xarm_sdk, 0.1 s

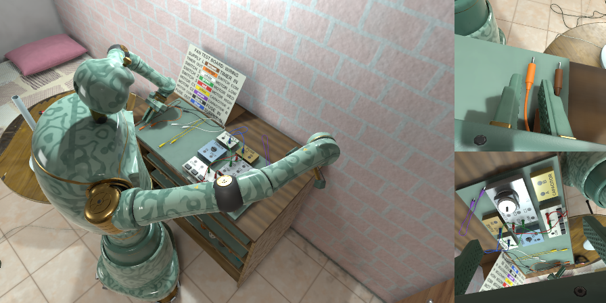R 594 -181 1178, -18 34 -92, -89 -46 0, 110. L 159 481 865, -64 -41 -64, -53 85 -1, 20. Base. Camera 207 -653 1948, 22 60 -77, 96 -26 7
right.set_servo_cartesian([594.0, -181.1, 1178.2, 179.7, 23.0, -62.8])
right.set_gripper_position(850)
left.set_servo_cartesian([159.0, 481.2, 864.5, -178.9, -49.9, -148.9])
left.set_gripper_position(151)
base.move(0.0, 0.0, 0.0)

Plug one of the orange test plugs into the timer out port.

right.set_servo_cartesian([594.0, -181.7, 1178.0, 179.7, 23.0, -62.8])
left.set_servo_cartesian([158.5, 481.2, 862.1, -179.5, -50.0, -148.5])
base.move(0.1, 0.1, 0.0)
